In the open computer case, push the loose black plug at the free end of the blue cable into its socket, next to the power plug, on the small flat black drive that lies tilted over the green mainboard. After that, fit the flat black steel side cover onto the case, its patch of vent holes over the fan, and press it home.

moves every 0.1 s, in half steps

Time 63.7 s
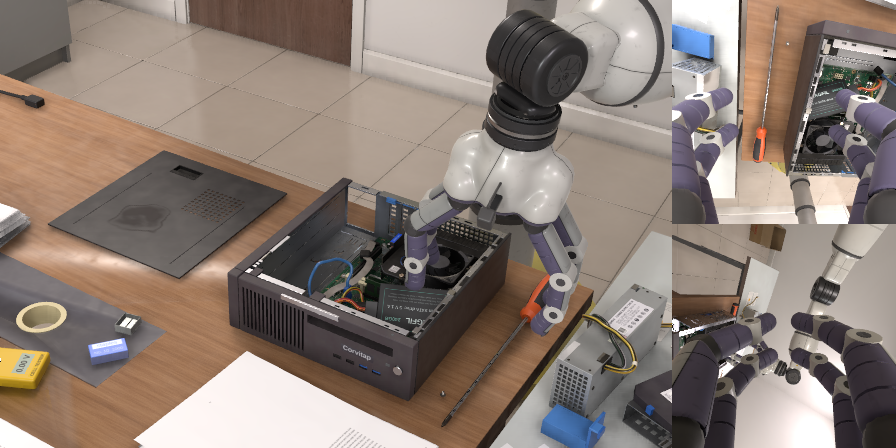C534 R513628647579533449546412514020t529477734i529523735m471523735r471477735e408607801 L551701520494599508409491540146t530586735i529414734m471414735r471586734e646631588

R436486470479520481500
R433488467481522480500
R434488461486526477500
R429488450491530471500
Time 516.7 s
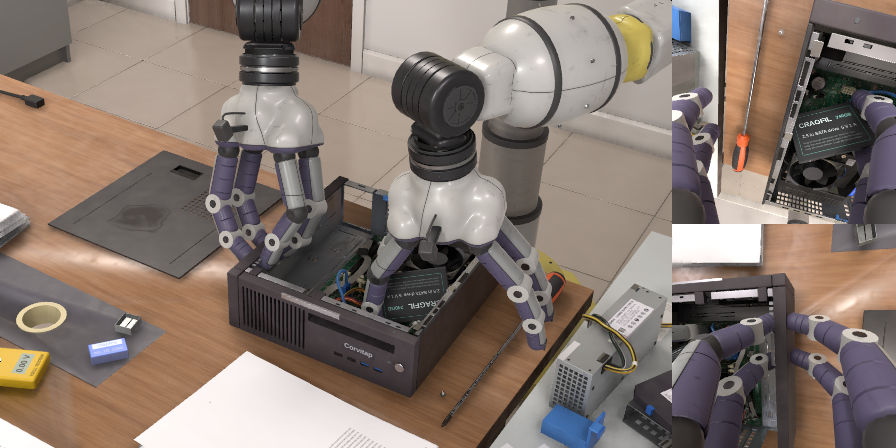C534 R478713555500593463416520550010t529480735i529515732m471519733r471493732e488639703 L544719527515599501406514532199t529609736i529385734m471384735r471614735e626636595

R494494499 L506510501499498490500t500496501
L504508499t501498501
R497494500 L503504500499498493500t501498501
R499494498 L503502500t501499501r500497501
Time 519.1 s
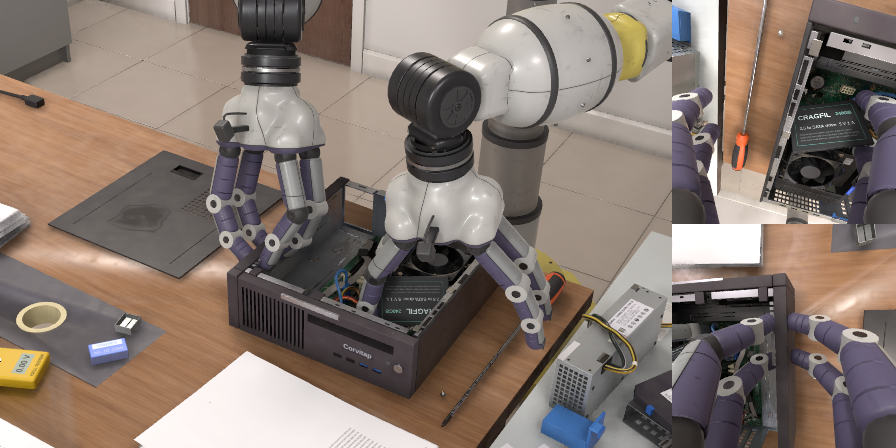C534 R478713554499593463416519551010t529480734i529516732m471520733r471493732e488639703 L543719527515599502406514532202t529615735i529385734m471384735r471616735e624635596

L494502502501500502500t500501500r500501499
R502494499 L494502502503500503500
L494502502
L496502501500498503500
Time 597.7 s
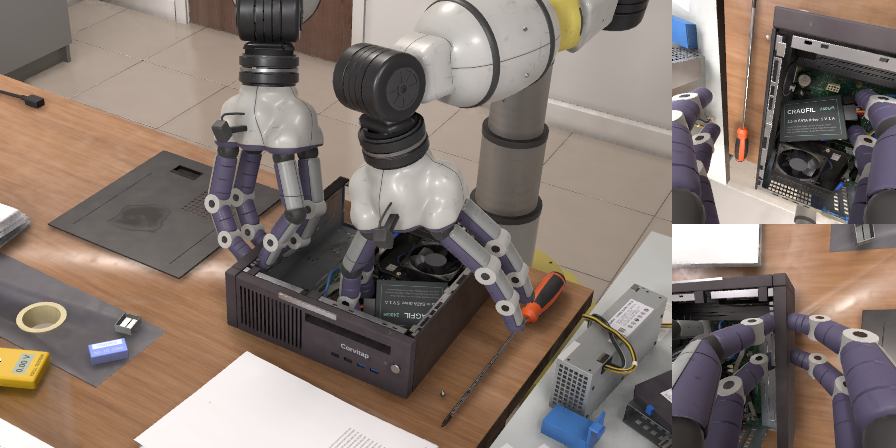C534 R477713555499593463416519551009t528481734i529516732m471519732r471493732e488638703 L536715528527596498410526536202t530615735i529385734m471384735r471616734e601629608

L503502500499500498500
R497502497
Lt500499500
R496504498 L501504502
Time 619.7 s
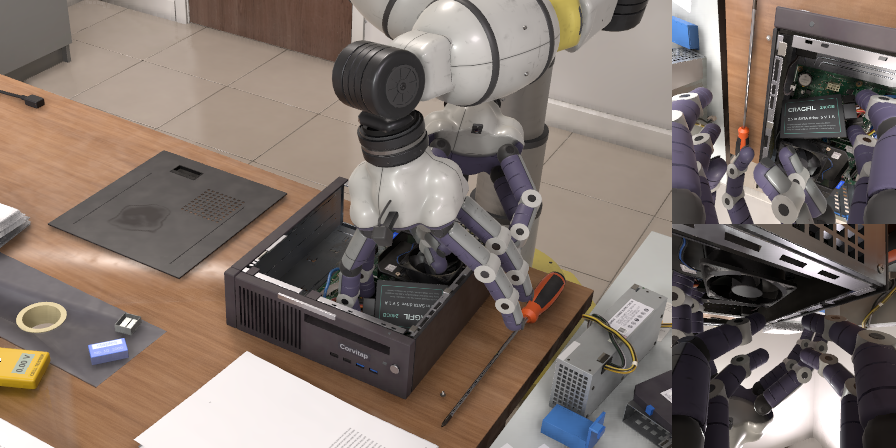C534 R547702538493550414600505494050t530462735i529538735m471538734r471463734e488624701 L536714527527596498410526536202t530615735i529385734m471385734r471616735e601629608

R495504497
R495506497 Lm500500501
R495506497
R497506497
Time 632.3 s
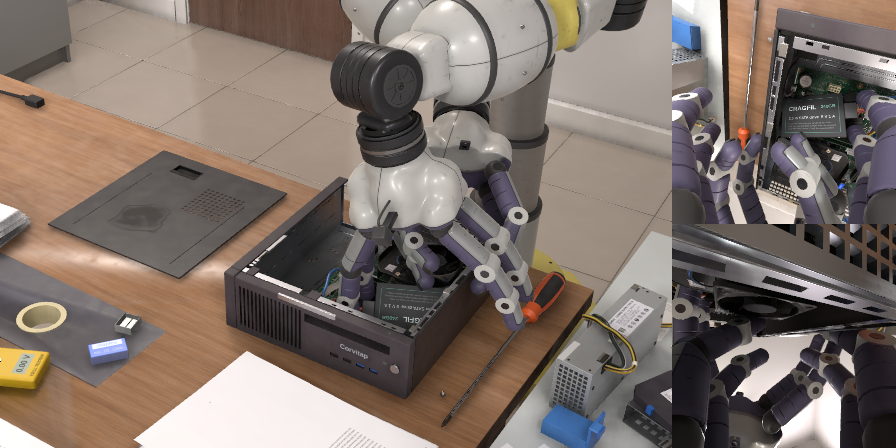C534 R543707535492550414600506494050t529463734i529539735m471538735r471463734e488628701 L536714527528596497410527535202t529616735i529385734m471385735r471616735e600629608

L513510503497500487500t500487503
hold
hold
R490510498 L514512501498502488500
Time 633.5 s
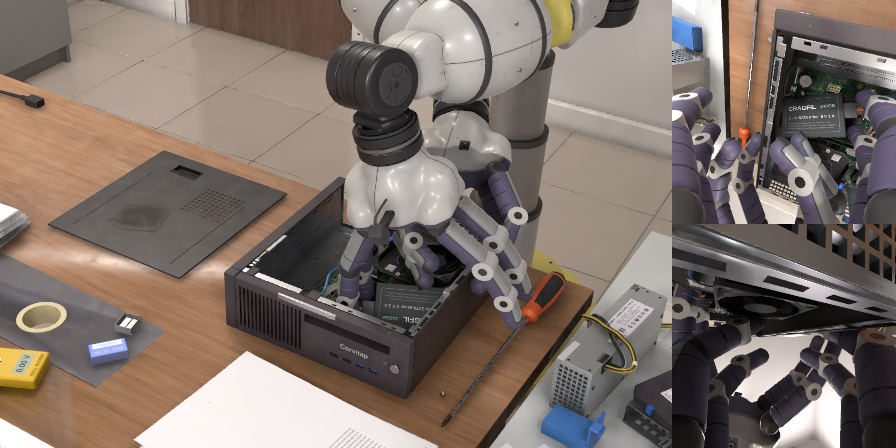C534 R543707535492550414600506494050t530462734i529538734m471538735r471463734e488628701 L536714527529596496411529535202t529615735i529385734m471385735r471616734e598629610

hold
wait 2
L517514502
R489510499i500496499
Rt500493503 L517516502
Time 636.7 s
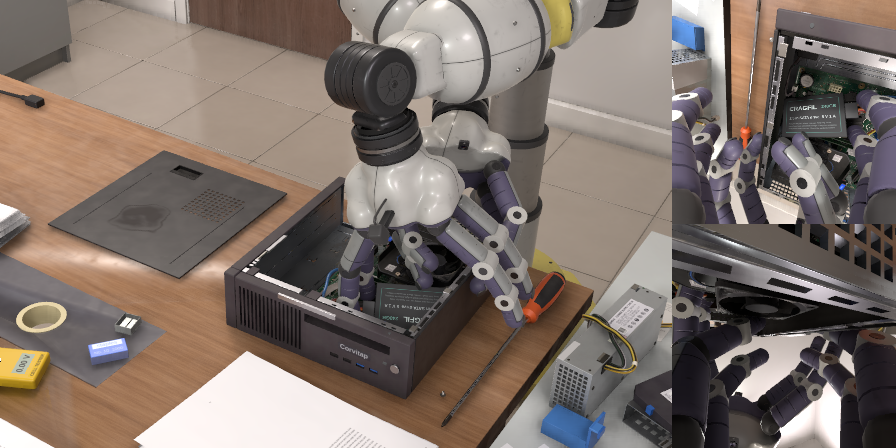C534 R542707535492550414600505494050t530462735i529538735m471538735r471463734e488628702 L536714527530595495411530535202t530616734i529385734m471385735r471615735e598629610

Ri500490498
L518510500
L518508500t499483505
hold
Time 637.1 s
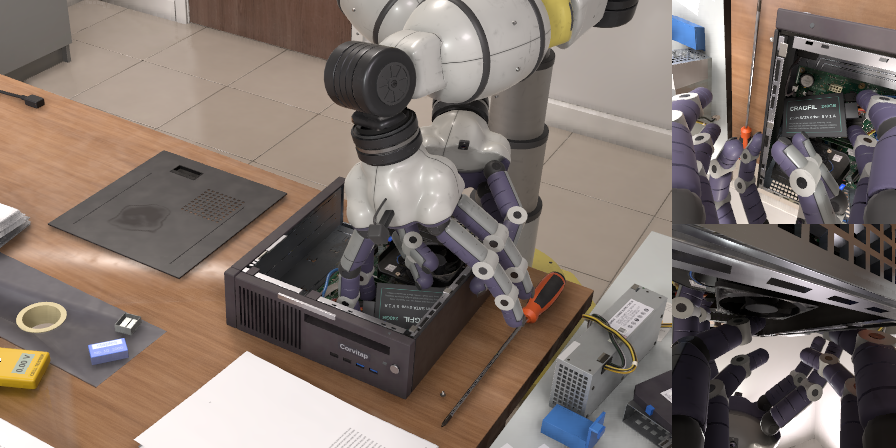C534 R543707535492550414600505494050t530462735i529538735m471538735r471463734e488628702 L536714527530595495411530535202t529616734i529385734m471385735r471615735e598629610

Rt501495501i500490497
Lr500501500
hold
hold
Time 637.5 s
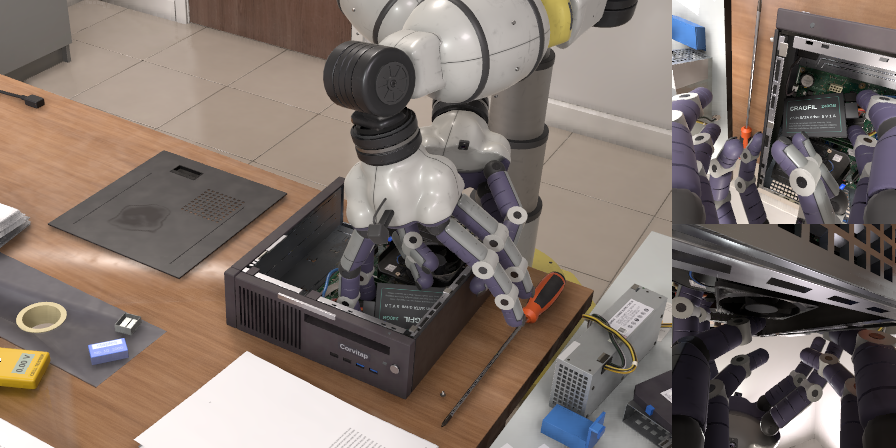C534 R543707535492550414600505494050t530463734i529538735m471538735r471463734e488628702 L536714527531595495411530535202t529616734i529385734m471385735r471616734e598629610

Ri500490497 Lt499482506r500499500
Lr500499500
hold
Rt500495502i500489497
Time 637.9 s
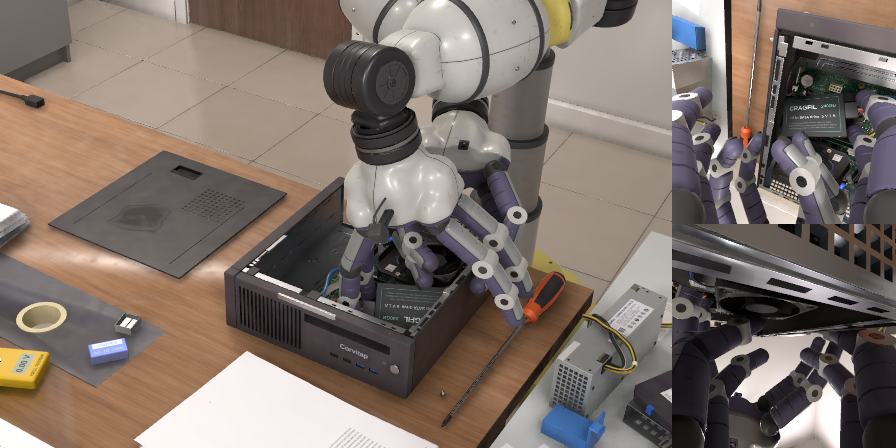C534 R543707535492550414600505494050t530463734i529538735m471538735r471463734e488628702 L536713527531595495411530535202t529616735i529385734m471385735r471615735e598629610

hold
R489510499 L518510500499500490500
L517510502
R490510498t501495501 L516512500t499482504
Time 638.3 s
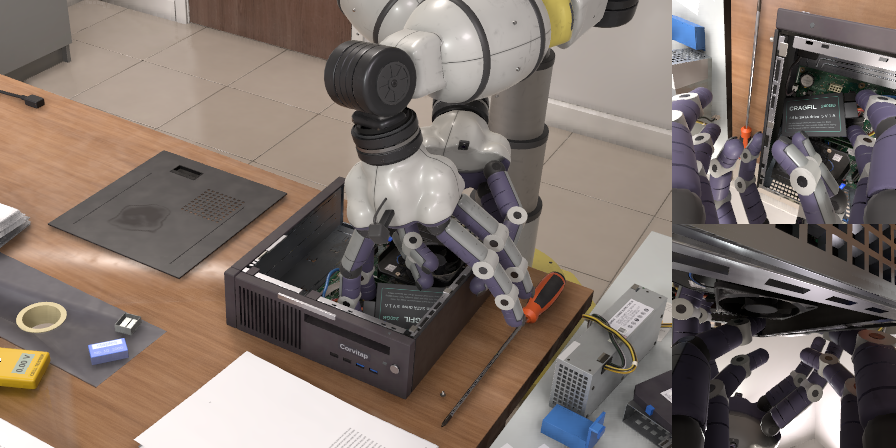C534 R543707535492550414600505493050t529463735i529538735m471538735r471463734e488628701 L536713527530595495411530535202t529615735i529385734m471385735r471615735e598629610

L516512500499500490500
L516510500498500491500
R492508499 L516510500498500491500t500484504
hold
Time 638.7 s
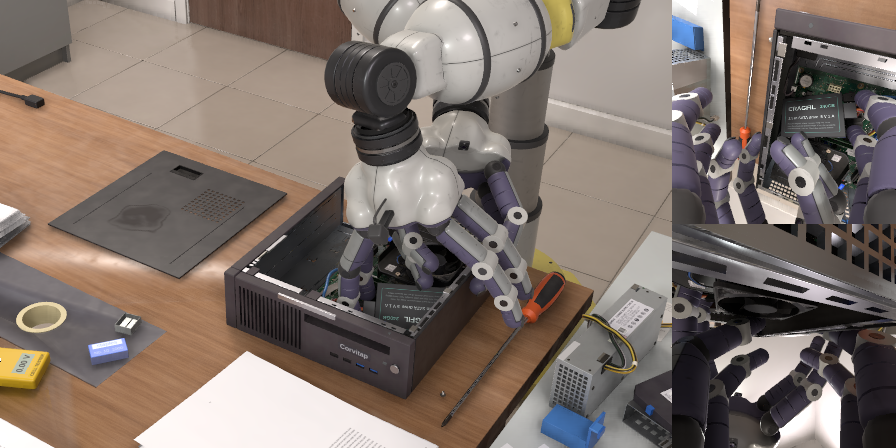C534 R543707535492550414600505494050t529462734i529537735m471538735r471463734e488628701 L536714527530595495411529535202t529614735i529385734m471385735r471615735e598629610

Ri500490497 L514508501501500492500
R493508498t502496501 L516510500t499485504
L514510498499500493500t499486504
Rt501497501i500491497
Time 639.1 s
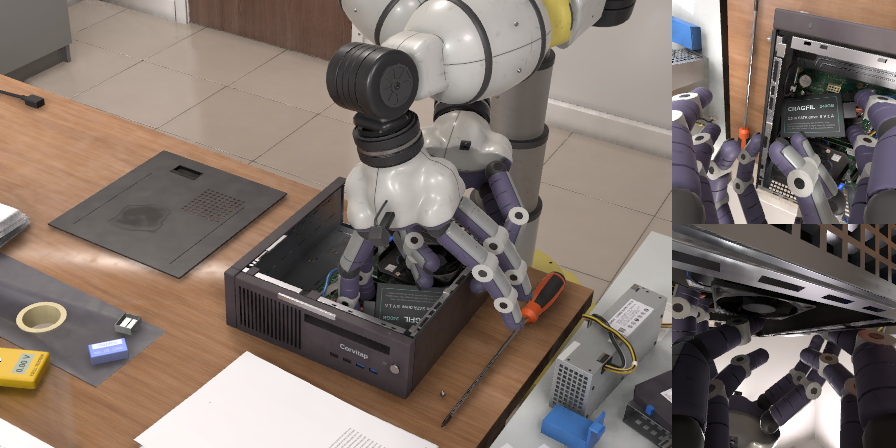C534 R543707535492550414600505493050t530461734i529537734m471538735r471463734e489628701 L536714527529596496411528536202t530613735i529385734m471385735r471615735e598629610

Lt499487504
R492508499i500492497 L513508500499500493500
R493508498t501498501
Ri500492498 Lt500488504
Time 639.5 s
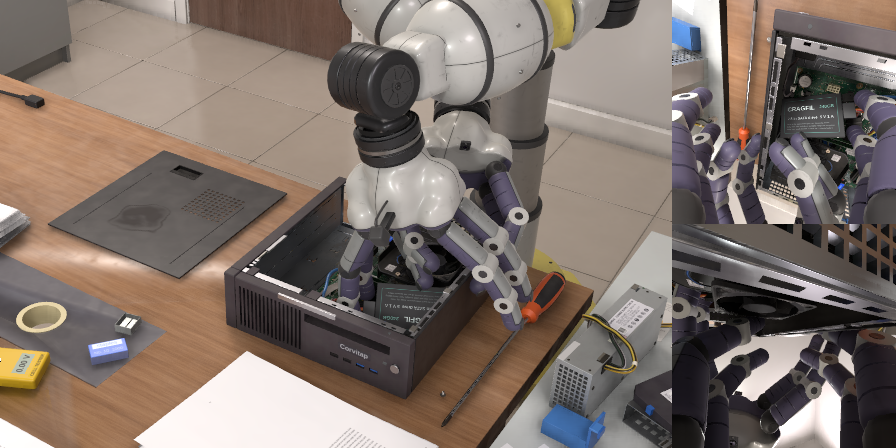C534 R543707535492550414600506493050t530461734i529537734m471538735r471463734e489628701 L536714527529596496411528536202t529613735i529385734m471385735r471615735e598629610

Rt501498501 L511508501499500493500t500488504
R494508499i500493498 Lt500489504
Rt501498501 L513508500501500494500
R496508498t501499501i500493498
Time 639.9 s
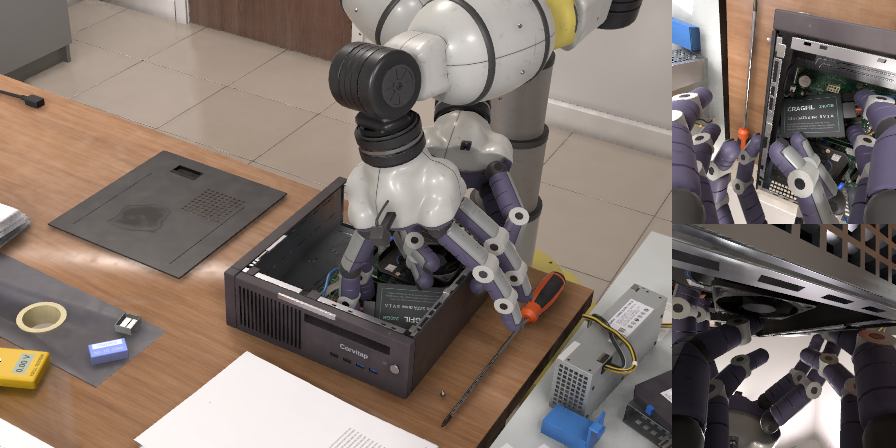C534 R543707535491550414600506493050t530461735i529537734m471538735r471463734e489628701 L536714527528596497411527536202t530613736i529385734m471385735r471615735e599629609

L508508501t499490503
R496506498 L507506502499500496500
hold
Ri500494499 Lt499492502
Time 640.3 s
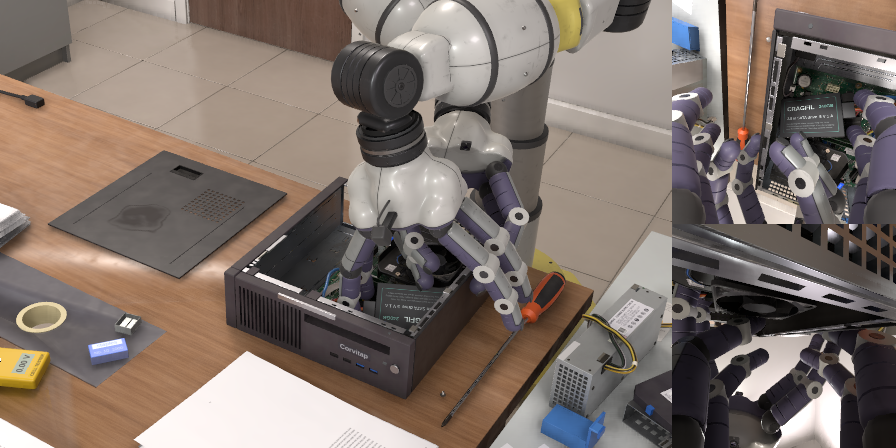C534 R543707535491550414600506493049t530462735i529537734m471538735r471463734e489628701 L536714527527596497410527536202t530613736i529385734m471385735r471615735e602629607

R496506498 L507504499t499492502
L507506499501500494500t499492502
R499506498t500499500 Lt499493502
Re498498501 L506504501500500497500t499493502
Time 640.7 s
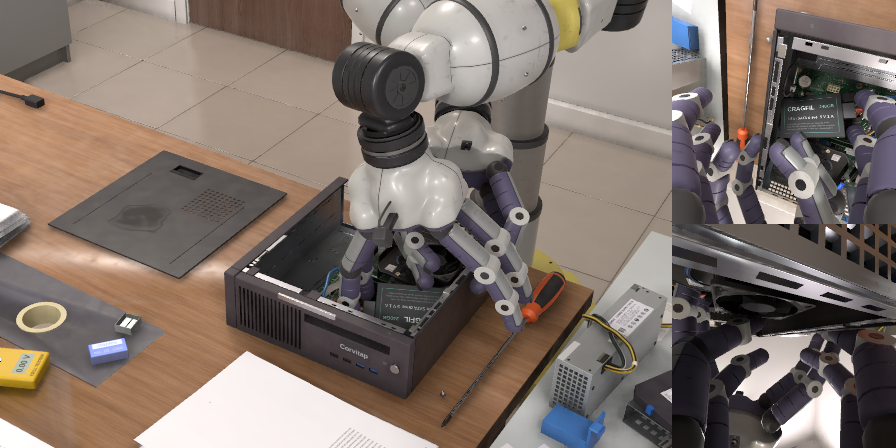C534 R543707535491550414600506493049t530461735i529536734m471538735r471463734e489628701 L536714527527596497410526535202t529614735i529385734m471385735r471615735e601629608

Ri500495499 Lt499493502
Rt501500500i500496499 Lt500494502
Rt501501500 Lt500494502
R497506497i500497499
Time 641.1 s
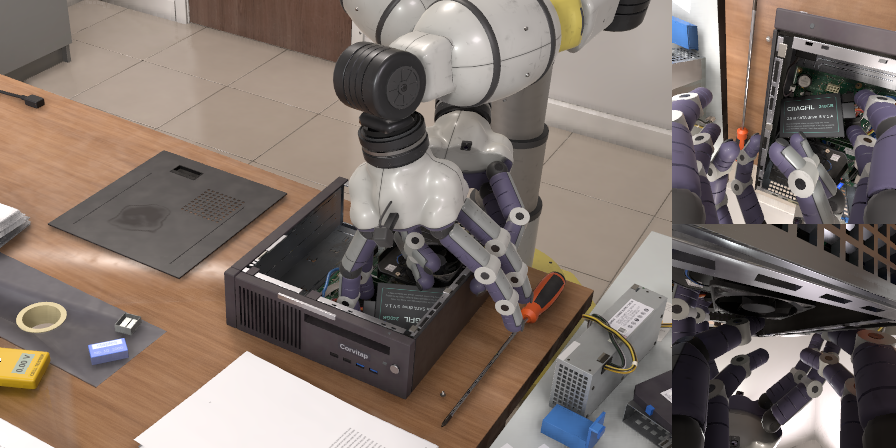C534 R543707535491550414600506493049t529461735i529536734m471538735r471463734e489627701 L536714527527596498410526535202t529614735i529385734m471385735r471615735e601629608

L504504499500502497500t499495501
R499506498t500501500 Lt499495501
Ri500498499 L503504500t499496501
Rt500502500i500498500 L503502500500500497500
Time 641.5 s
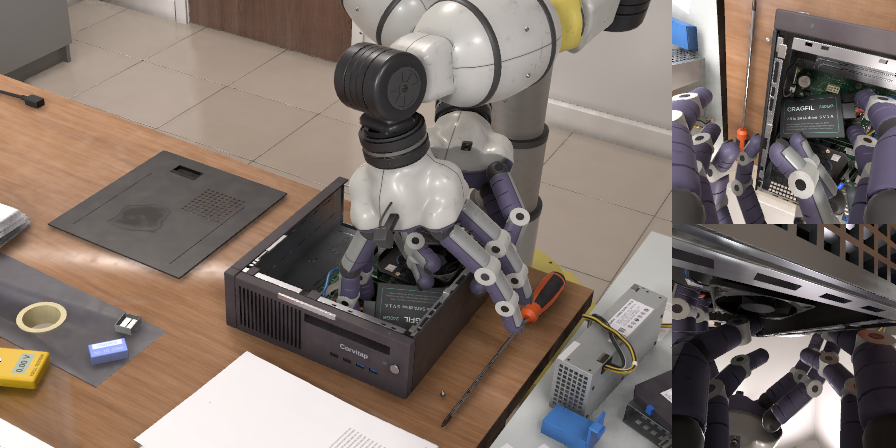C534 R543707535491550414600506493049t529461735i529536734m471538735r471463734e490627701 L536715527526596498410525536202t529614735i529385734m471385735r471615735e601629608

Lt500497501
Ri500498500
hold
Rt501501500
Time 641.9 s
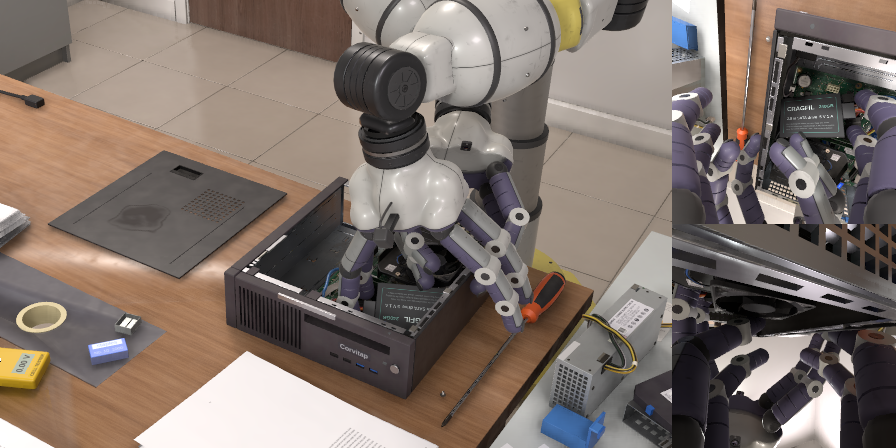C534 R543707535491550414600506493049t529462735i529537734m471538735r471463734e489627701 L536714527527596498410526535202t530614735i529385734m471385735r471615735e601629608

Ri500498499 Lt499498501
hold
Ri500499499
Ri500499500
hold
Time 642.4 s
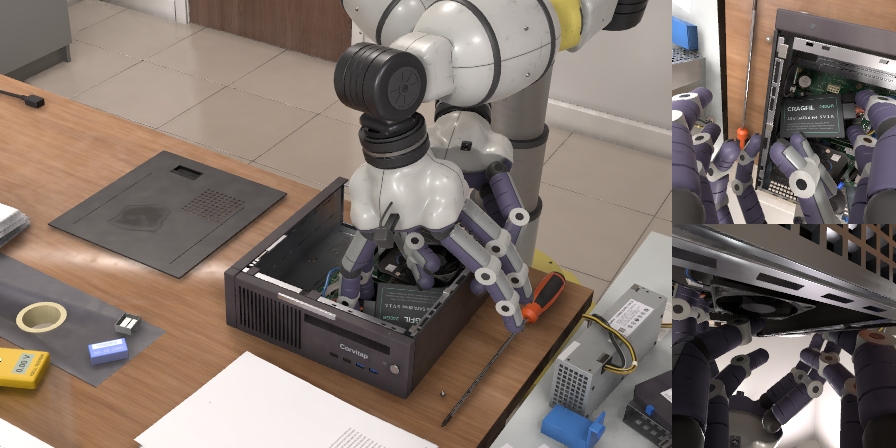C534 R543707535491550414600506493049t529462734i529537734m471538735r471463734e490627701 L536714527527596498410526535202t529615735i529385734m471385735r471615735e601629608

L502504499502502499500t500498501
Ri500499500
Rt501502500 L501504502502500499500
L501506502502500499500
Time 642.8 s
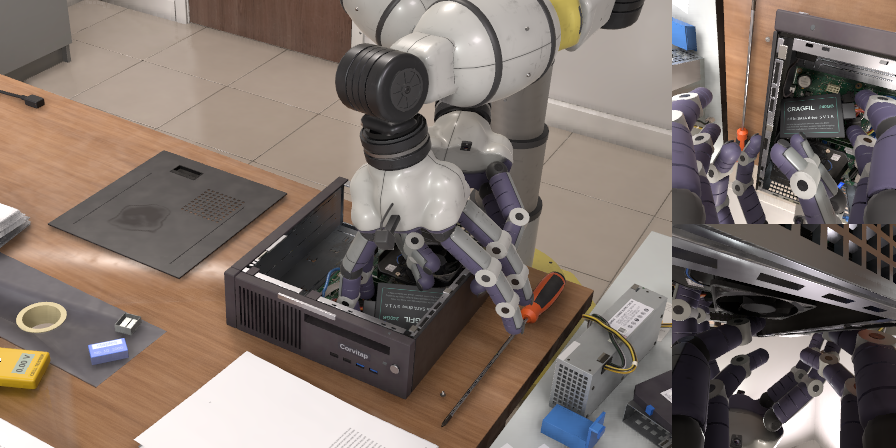C534 R543707535491550414600506493050t529462734i529537734m471538735r471463734e489627701 L536715527526597499410525536202t529614735i529385734m471385735r471615735e600629609

L503506500503500500500t500499500
R502506499 L503506500
L503506500502502499500
Rt501501500 L500506500503502500500t500500501
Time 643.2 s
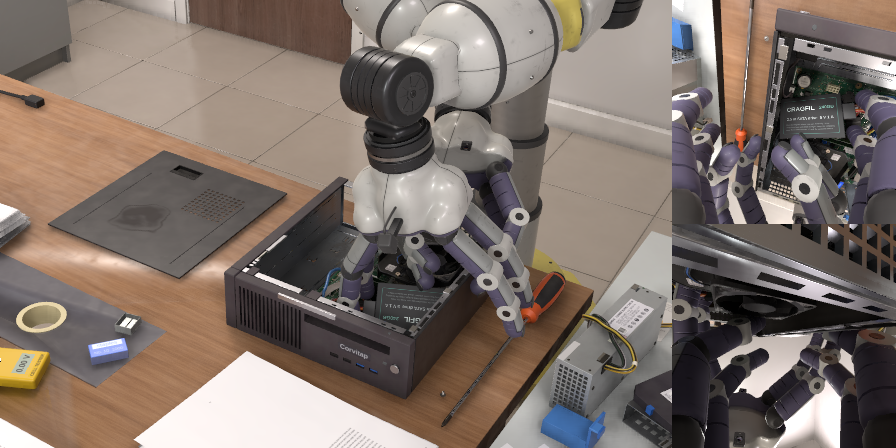C534 R543707535491550414600506493049t530463735i529538735m471538735r471463734e489627701 L536715527524597501409522536202t530614735i529385734m471385735r471615735e599628609

hold
Ri500499500 L503506500502500499500
L503506500502500499500t500501499
L501506502
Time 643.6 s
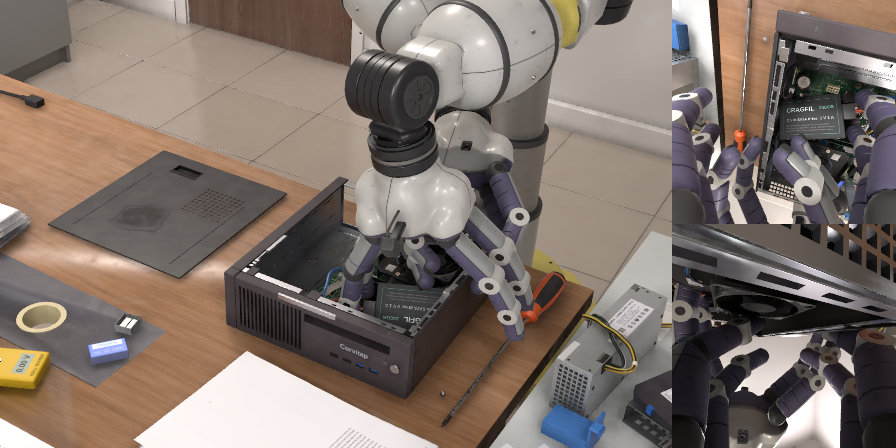C534 R543707535491550414600506494050t530462735i529538735m471538735r471463734e490627701 L536716527523597503409520536202t530615735i529385734m471385735r471615735e596628611

L500506503t500501499
Rt500501500 L500506503
hold
L501506502500500500500
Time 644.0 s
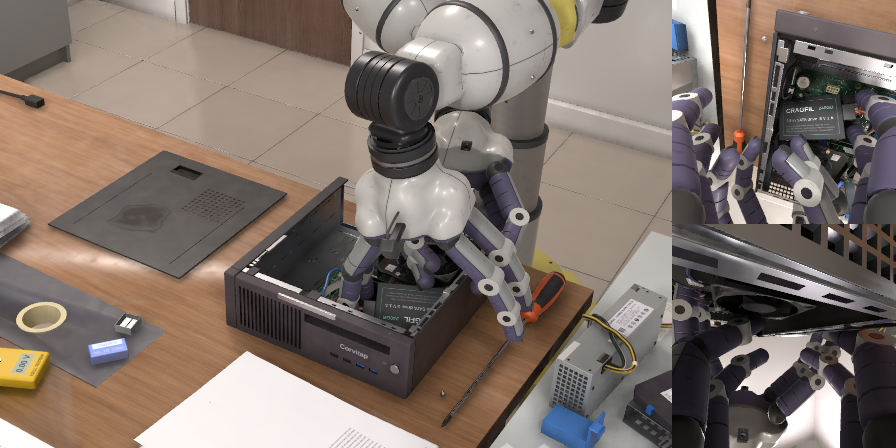C534 R543707535491550414600506494050t529462735i529538735m471538735r471463734e489627701 L536716527523597503409520536202t530615735i529385734m471385735r471615735e595628612

L501506502
hold
L500504503
Ri500500499
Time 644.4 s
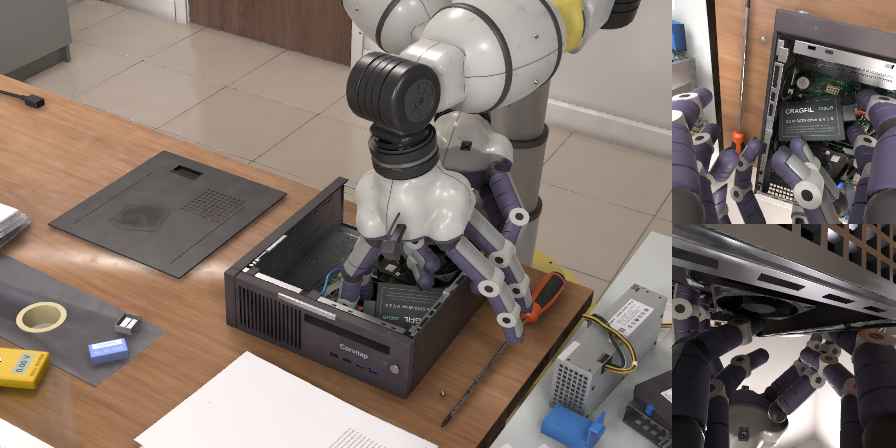C534 R543707535491550414600506493049t529463735i529538735m471538735r471463734e490627701 L536717527522597503409520536202t530615734i529385734m471385735r471615735e599629609

Rt501500500 Lt499501500
hold
Ri500500501
hold
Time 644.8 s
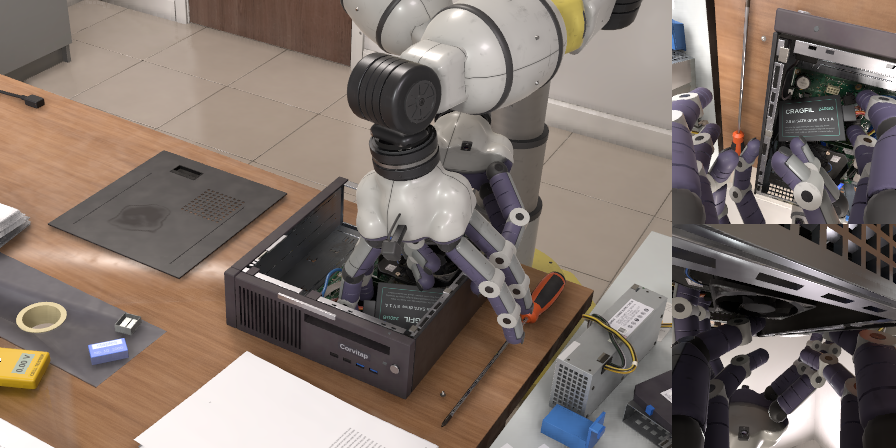C534 R543707535491550414600506494050t529462735i529538734m471538735r471463734e490627701 L536717527522598503409520536202t529616734i529385734m471385735r471615735e599629609

hold
L500500500500502497500
hold
L498498504497502497500
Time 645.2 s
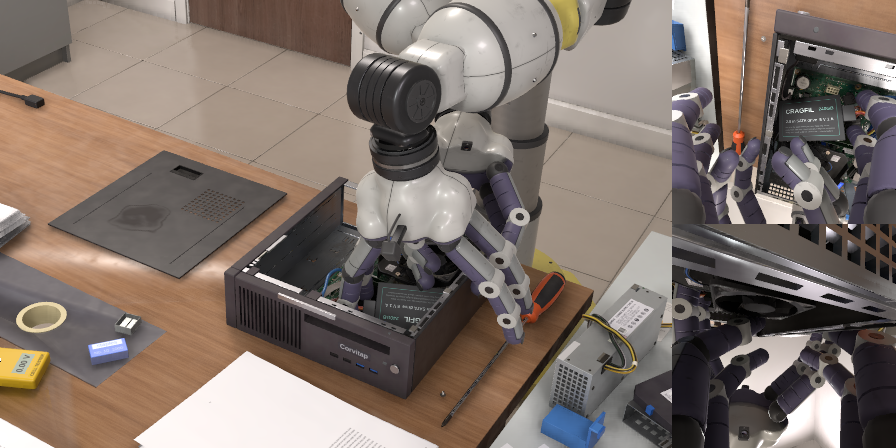C534 R543707535491550414600506494050t530462735i529538735m471538735r471463734e490627701 L536717527522597503409520536202t529616735i529385734m471385735r471615735e596628612

L500498503
L503498500499502498500t501500500
L498496501500500497500
hold
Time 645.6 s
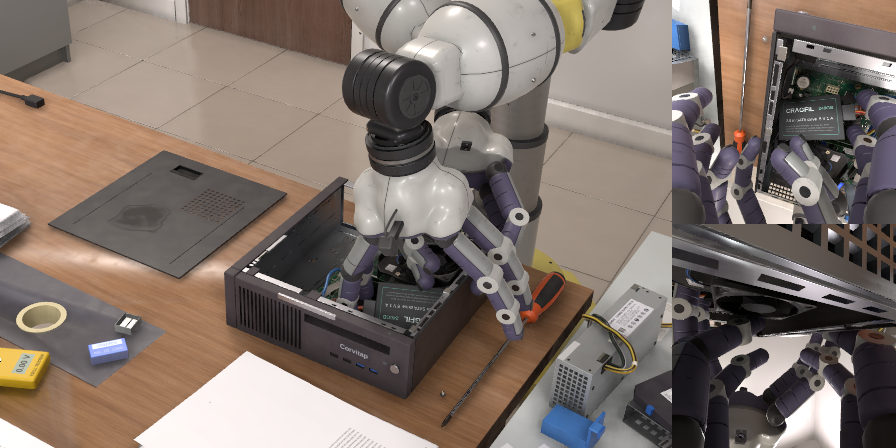C534 R543707535491550414600506494050t530463734i529538735m471538735r471463734e489627701 L536716527524597501409522536202t530616734i529385734m471385735r471615735e598629610

L501496502497502497500
R500506497 L502496499t499500500
L502498499
L497496503499500498500
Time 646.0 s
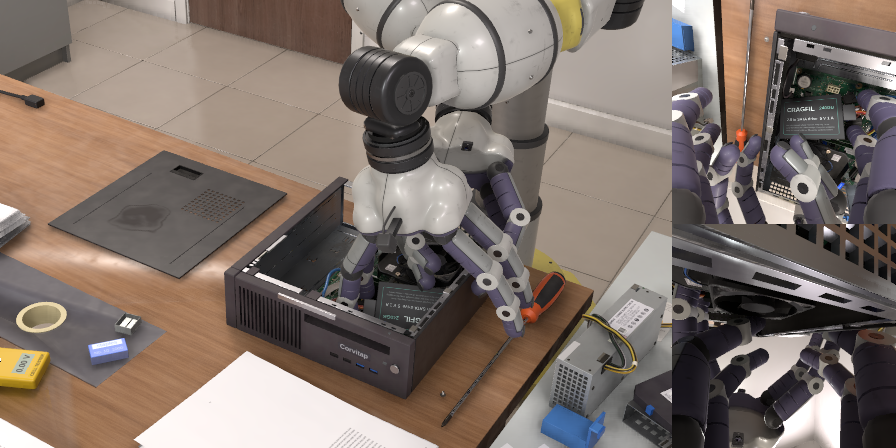C534 R543707535491550414600506494050t530463734i529538735m471538735r471463734e490627701 L536715527525597500410523536202t530617734i529385734m471385735r471615735e600629609

Lt499498501
L500498500499502498500
L500496500499502498500
Rt500499501 L500496500
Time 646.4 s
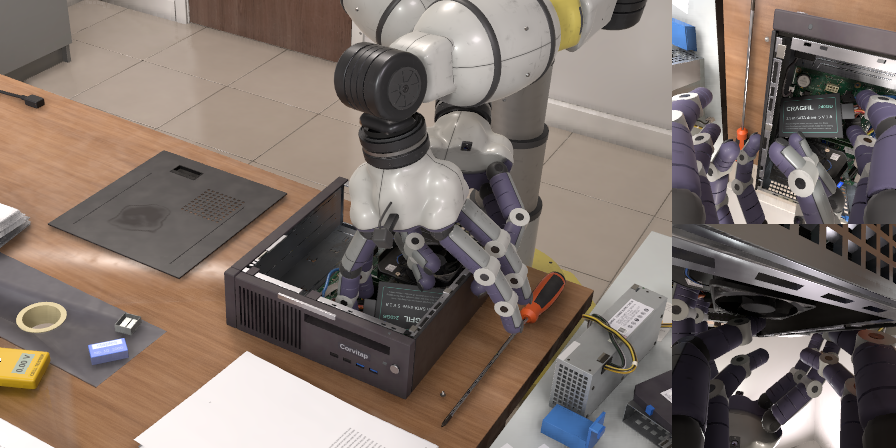C534 R543707535491550414600506494049t530463734i529538735m471538735r471463734e490627701 L536714527526596498410525536202t529616735i529385734m471385735r471615735e601629608

L500498500499500498500t500499500
L500498500
hold
hold
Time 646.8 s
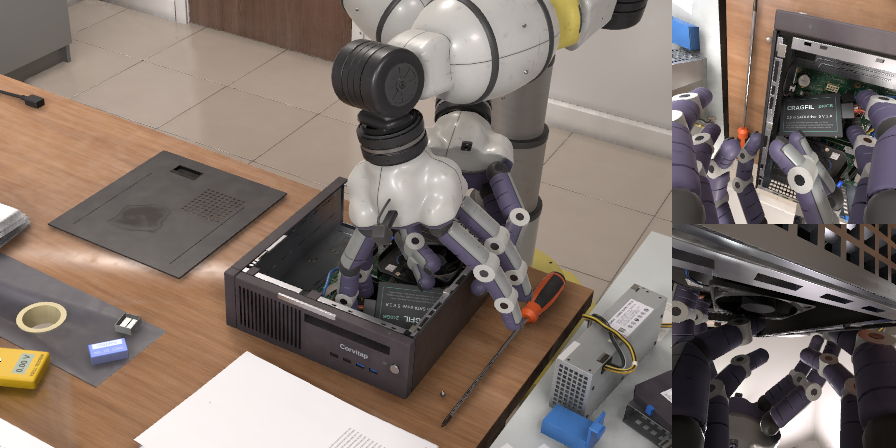C534 R543707535491550414600506493050t529463735i529538735m471538735r471463734e490627701 L536714527527596497410526536202t529616735i529385734m471385735r471615735e601628608

hold
Rt501499500
L501502502
Lt500498500
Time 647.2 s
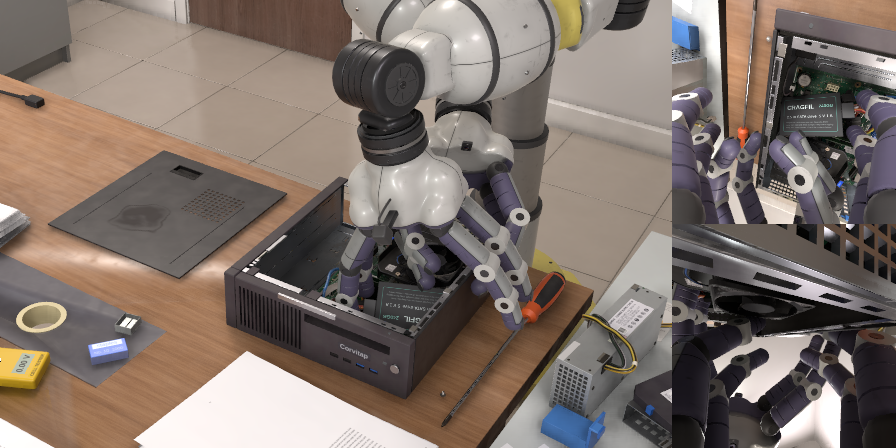C534 R543707535491550414600506493050t529462734i529538735m471538735r471463734e490627701 L536714527527596497410526535202t529616734i529385734m471385735r471615735e601629608

hold
L501502502
hold
hold
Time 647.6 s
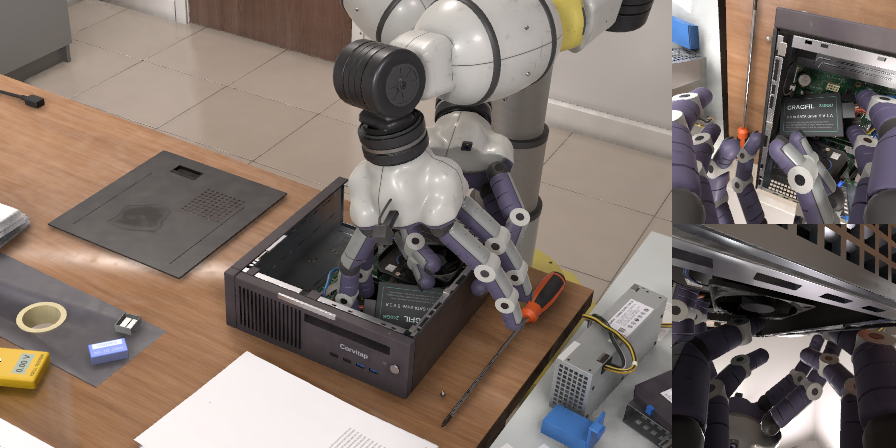C534 R543707535491550414600506494050t530462734i529538735m471538735r471463734e490627701 L536714527527596497410526535202t530616734i529385734m471385735r471615735e602629607

L502502499
hold
L503502500t499498501
L503502500
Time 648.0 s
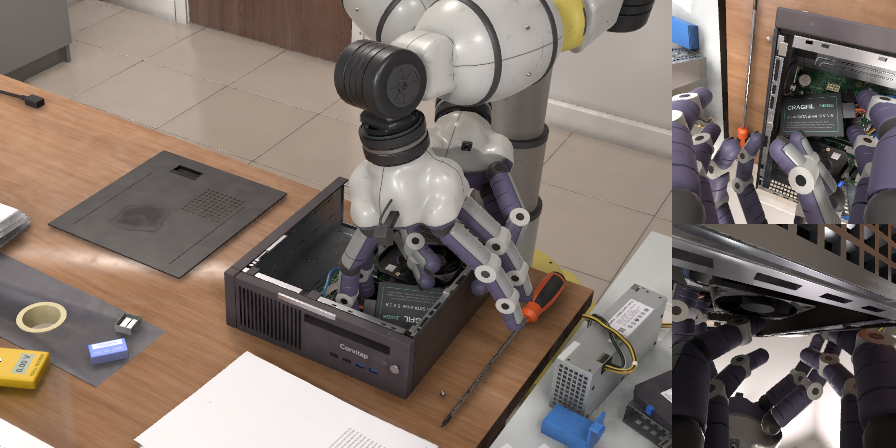C534 R543707535491550414600506494050t530462734i529538735m471538735r471463734e490627701 L536714527527596497410526535202t530616734i529385734m471385735r471615735e603629607

Rt501499501
L503502500t500497502
R497506500 L503504500
Lt500496502
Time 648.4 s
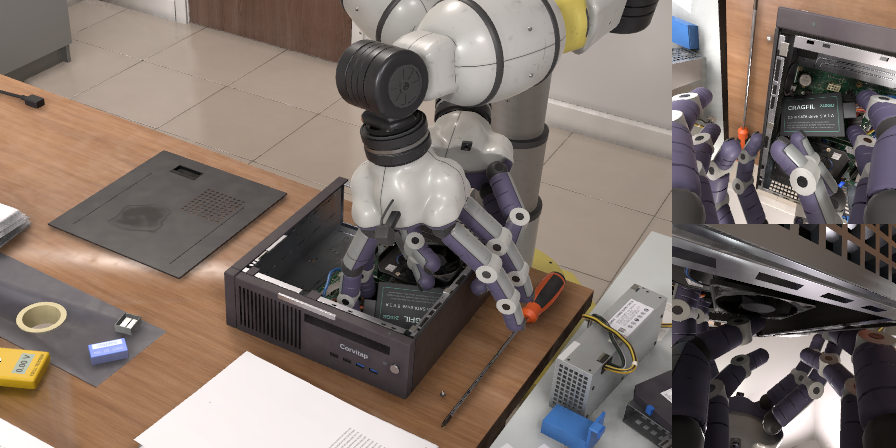C534 R543707535491550414600506494050t530463735i529538735m471538735r471463734e489627701 L536714527526596497410525535202t530617735i529385734m471385735r471615735e604629606

R499506498 L502504499500500497500
hold
L503502500
Rt500498500
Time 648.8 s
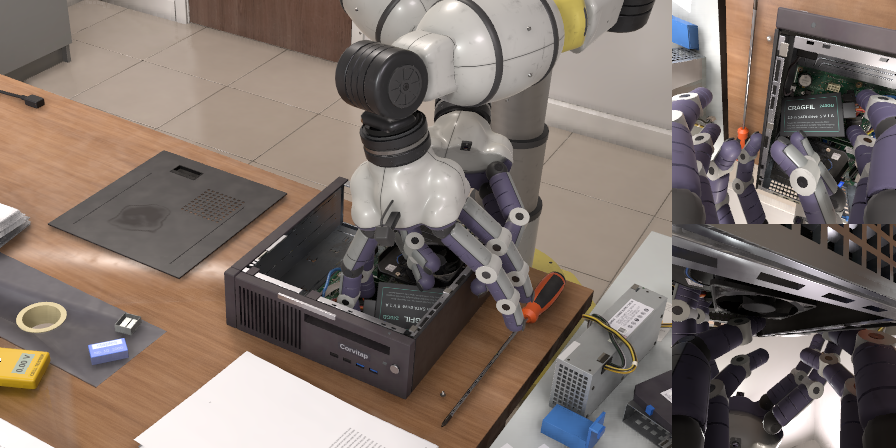C534 R543707535491550414600506494050t530463735i529538735m471538735r471463734e489627701 L536714527526596498410525535202t530616735i529385734m471385735r471615735e603629607

Lt499496501
L503502500500502497500
L502502499
L503502497500504497500
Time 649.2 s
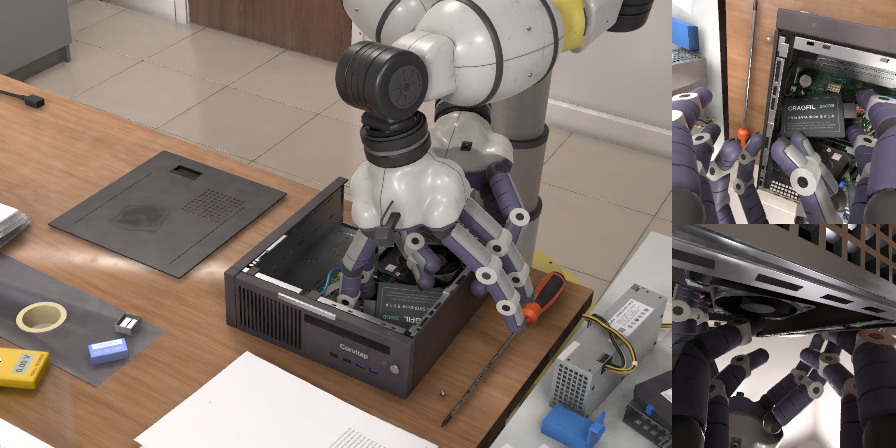C534 R543707535491550414600506494050t529462734i529538735m471538735r471463734e489627701 L536714527526596498410525536202t529616735i529385734m471385735r471615735e602629607

L502502496
L502502496499504498500
L502502496499504498500t500495501
L503502495499504498500
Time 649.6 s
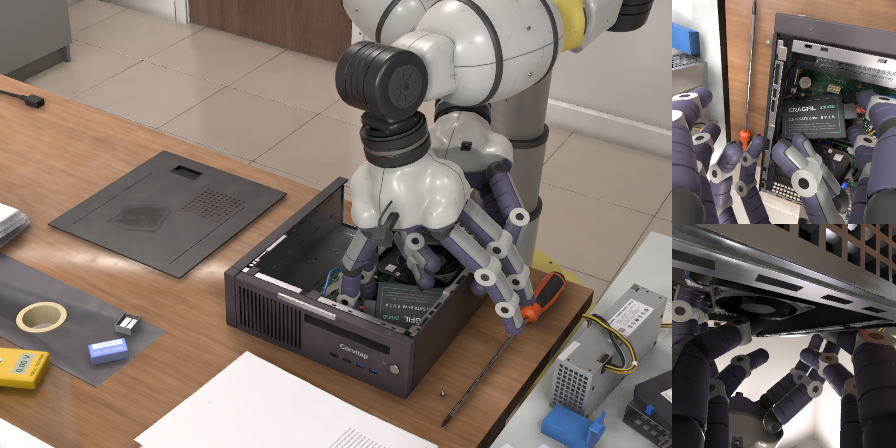C534 R543707535491550414600506494050t529462734i529538735m471538735r471463734e489627701 L536714526526596497411525538202t529617734i529385734m471385735r471615735e602629607

Rt501499501 L502502496499504498500
L502502496499504498500
L503502495500504497500t500495502
L502502496500504497500
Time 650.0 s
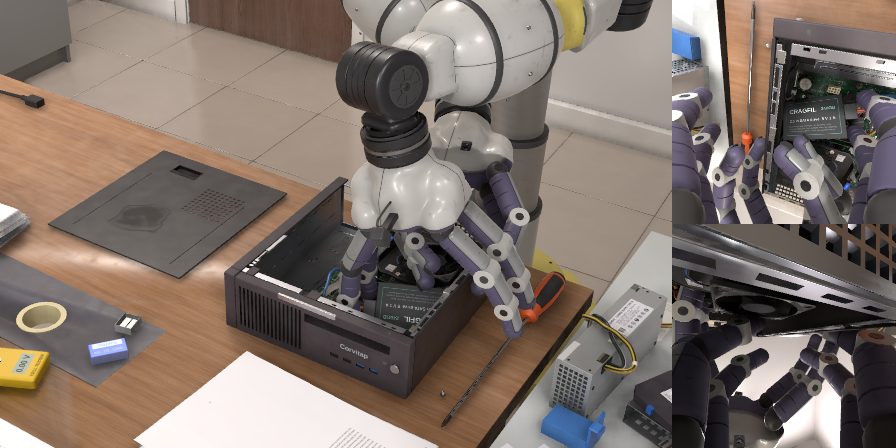C534 R543707535491550414600506494050t529462735i529538735m471538735r471463734e489627701 L536714525526596496412525541202t530616734i529385734m471385735r471615735e602629607

hold
hold
L504502499
R497506500t501499500 L506504498
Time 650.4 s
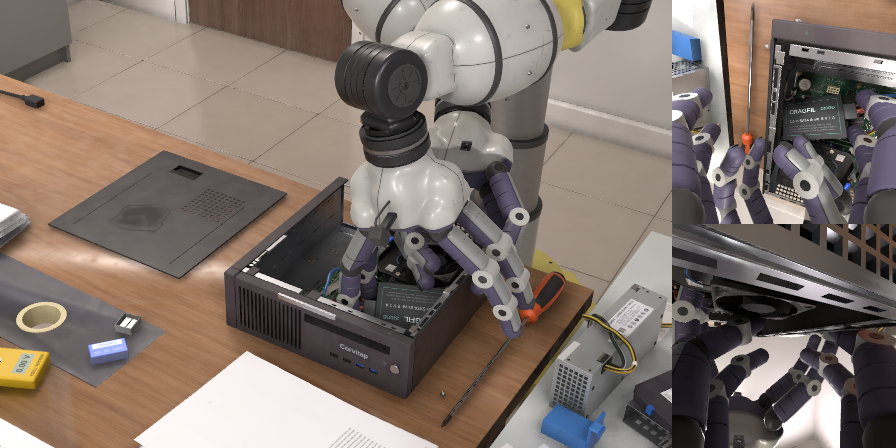C534 R543707535491550414600506494050t529462735i529538735m471538735r471463734e489627701 L536714525526596496413526541202t530615735i529385734m471385735r471615735e602629607

hold
R497506500 L504504499499500496500
R497506500 L506504501
R497506500i500500499 L506504501t499494502
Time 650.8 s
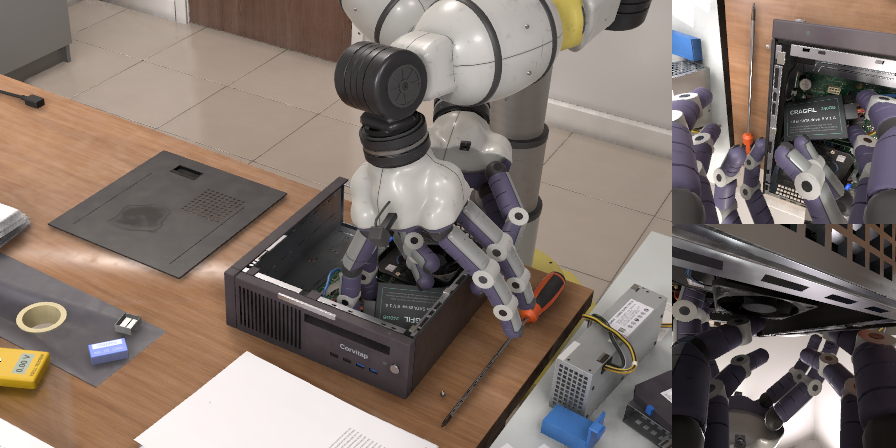C534 R543707535492550414600506494050t530463734i529538735m471538735r471463734e489628701 L536714525527596495413526541202t530616734i529385734m471385735r471615735e602629607

R497506500
L507504499499500496500
R496506501t501498501
L510506499
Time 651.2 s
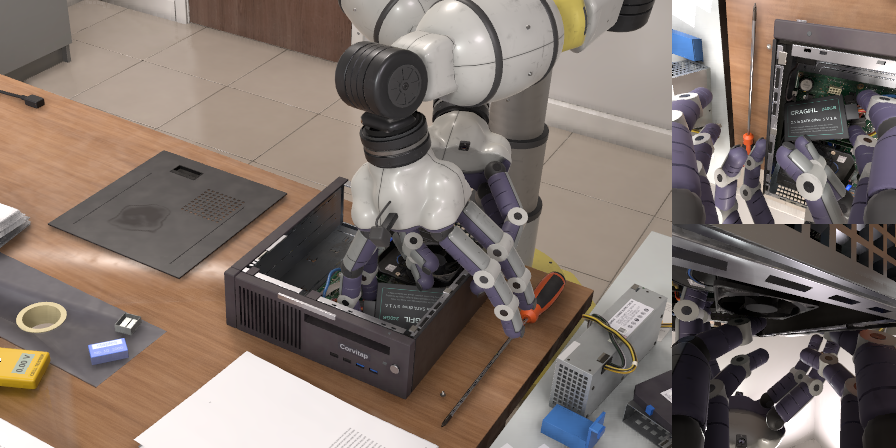C534 R543707535492550414600506494050t530463734i529539735m471538735r471463734e489628701 L537714525527596495413526541202t529617734i529385734m471385735r471615735e603629607

R496506501t501497501i500498500 Lt499493502
L507506499499502496500
L507506499t499491503
Rt501496501i500497499
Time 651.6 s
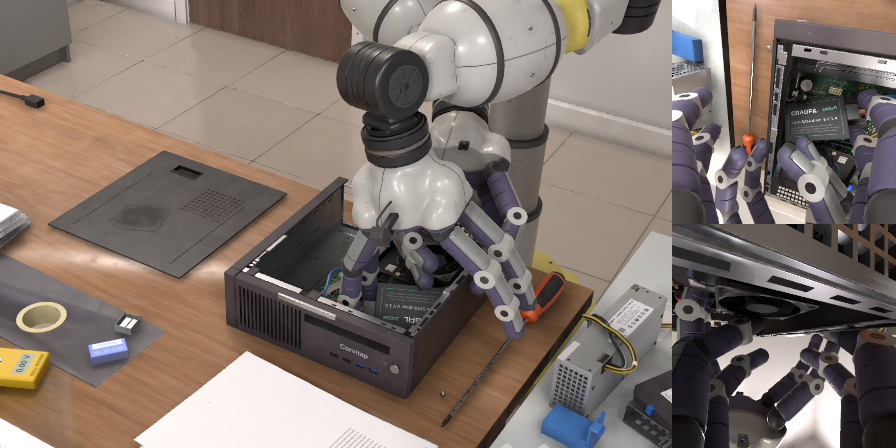C534 R542707535492550414600506494050t530464734i529539735m471538735r471463734e488628701 L537714525526596494413526541202t529617734i529385734m471385735r471615735e604629606

hold
Lt499490503
Rt501496501 L508504501499500493500
Ri500497499
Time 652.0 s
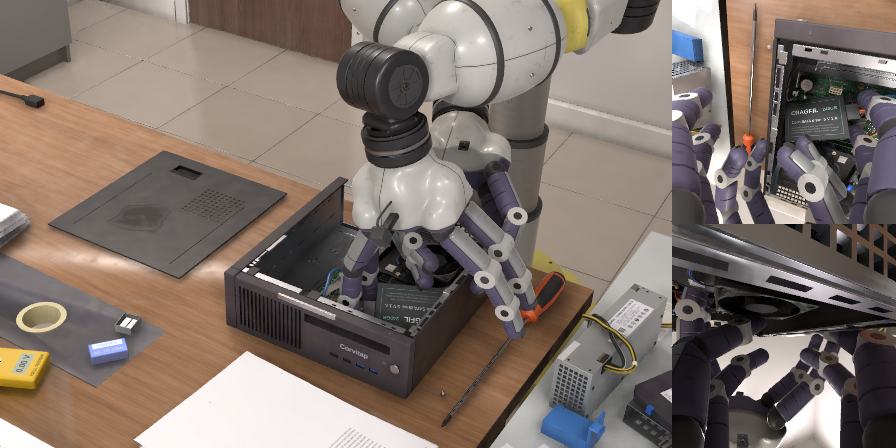C534 R543707535492550414600506494050t530463734i529539735m471538735r471463734e488628701 L537714525527596495413527541202t529617734i529385734m471385735r471615735e604629606

Rt501495501 L506504501498500491500t500489504
Ri500496499
L507506502497502490500
R494508499i500496500
